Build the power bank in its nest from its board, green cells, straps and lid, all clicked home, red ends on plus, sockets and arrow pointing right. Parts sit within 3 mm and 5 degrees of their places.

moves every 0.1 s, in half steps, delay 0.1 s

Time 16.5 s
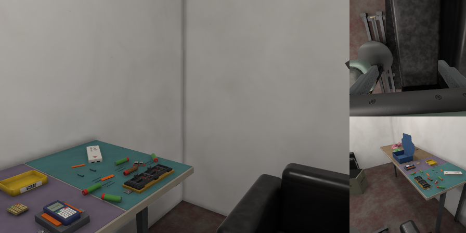C514 R644544429500600500557500582110e630511344

hold
B503500500
B512500500
B524500500
B535500500
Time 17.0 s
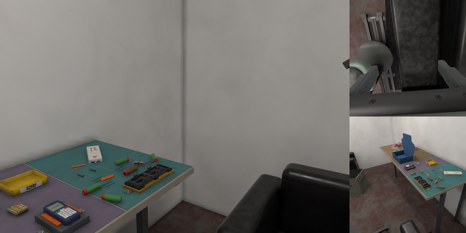C514 R642544431500600500557500582110e628511345

B544500500
B552500500
B559500500
B562500500
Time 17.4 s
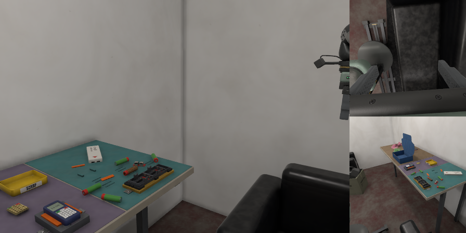C514 R627544441500600500557500582110e613511355

B563500500
B562500500
B560500500
B554500500
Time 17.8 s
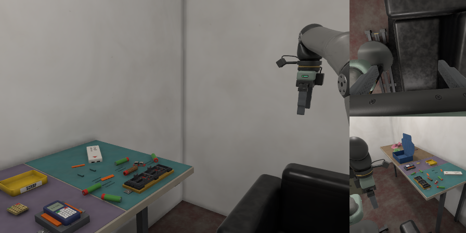C514 R601544459500600500557500582110e590511371

B547500500
B538500500
B528500500
B517500500
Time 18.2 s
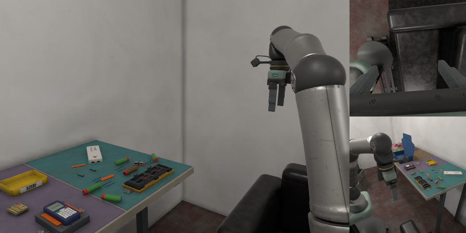C514 R585544470500600500557500582110e572511384

hold
hold
hold
hold
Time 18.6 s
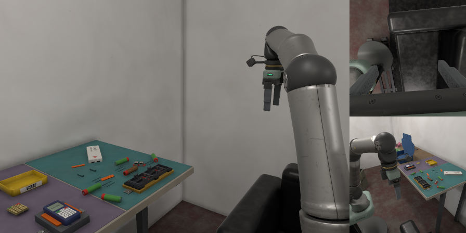C514 R583544471500600500557500582110e568511386

hold
R500498500
R500492500e500492500
R500478500e500476500
R500464500e500462500
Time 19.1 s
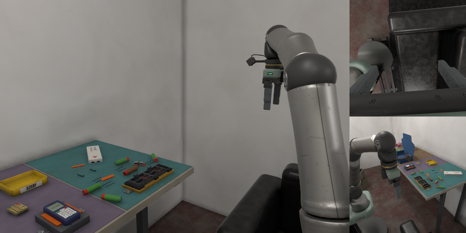C514 R583542471500600500557500582110e568510386

R500454500e500458502
R500448500e501460504
R500454500e500462502
R500458500e500462502
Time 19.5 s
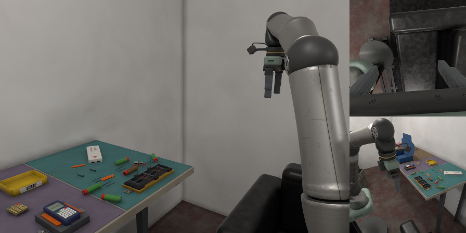C514 R583531471500600500557500582110e568502387

R500460500e500460500
R500462500e500458498
R500464500e500458498
R500460500e500460500
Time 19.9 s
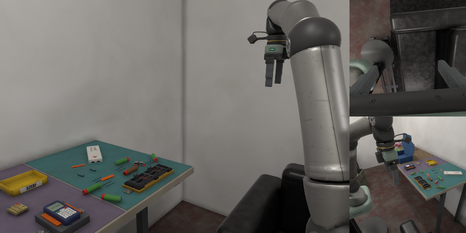C514 R583523471500600500557500582110e568493387

R500460500e500460500
R500464500e500460498
R500474500e499460496
Re499476496
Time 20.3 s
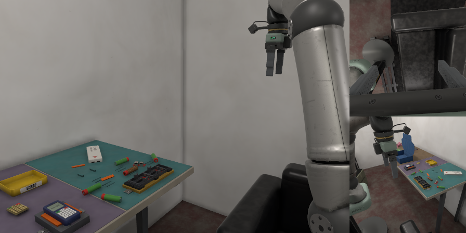C514 R583515471500600500557500582110e568484386

hold
hold
hold
hold
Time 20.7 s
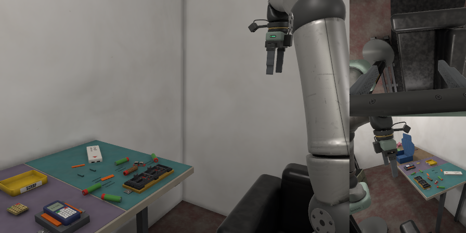C514 R583514471500600500557500582110e568481386

R485508503500504500460
R466522506502510500460
R438540512502516498460
R414554515502522498477
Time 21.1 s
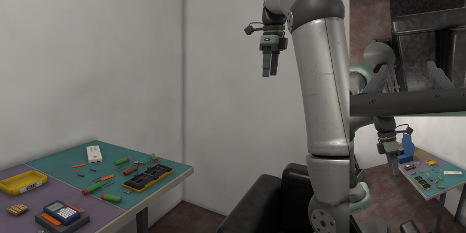C514 R577517472500600501561499579070e567481385

R401564518504524501500
R397566519506526501500
R395568519506528501500
R395568519504528501500
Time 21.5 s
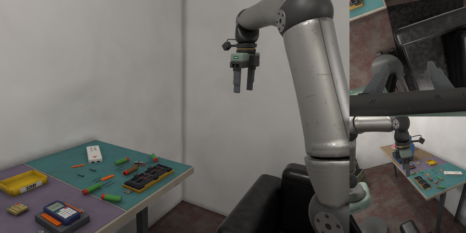C514 R555532476501600504575497566055e561481384

R397566519504526501500
R395568519506526501500
R397566519506526501500
R397566519505526503500
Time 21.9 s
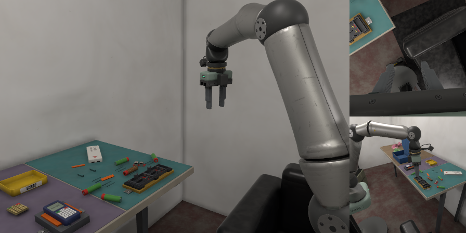C514 R535545480501600507586495551048e552484388

R395568519505528503500
R396568517505528503500
R397568519505526503500
R397568519505526503500
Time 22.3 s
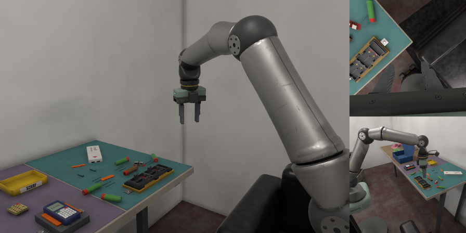C514 R509562485501599510596496529048e540491393

R397566519505526503500
R397566519505526503500
R397568519505526503500
R397568519505526503500
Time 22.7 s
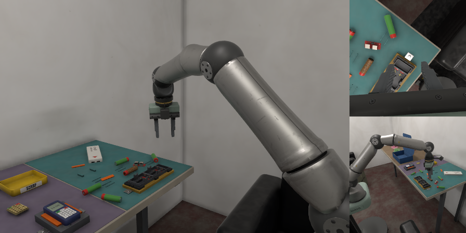C514 R485577489502599514600497508048e525503400

R399566520505526503500
R406560517505524505500
R431544513503516505500
R459526509503510503500
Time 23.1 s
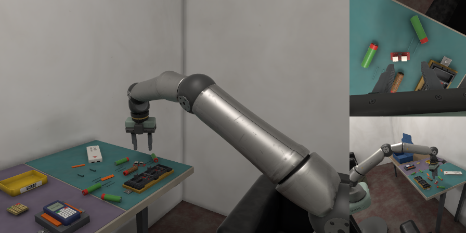C514 R464591492503599516599499489048e512522406

R483512504
R494504501
R500498502500500500500
hold
